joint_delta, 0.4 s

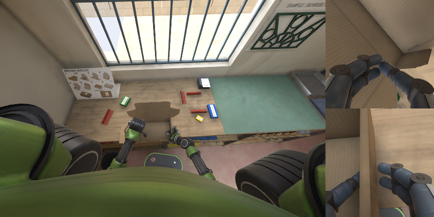R joints -28 -26 99 51 -37 60, 369 -41 39, 62 11 -77, 18 -98 0, 16, tips 0 -28 145, 12 6 146, -12 6 145. L joints -15 -28 129 -20 -102 -24, 359 193 164, 57 -10 -82, -60 63 -49, 0, tips 0 7 145, 12 -5 147, -12 -6 147. Torso joints 762. Base. Camera 94 8 948, 47 6 -88, 12 -99 0

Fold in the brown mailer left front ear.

R487455651380407558511t500504500i500514501m500514501 L506500503504500495500t500477486i500519490m500520490 B500500500
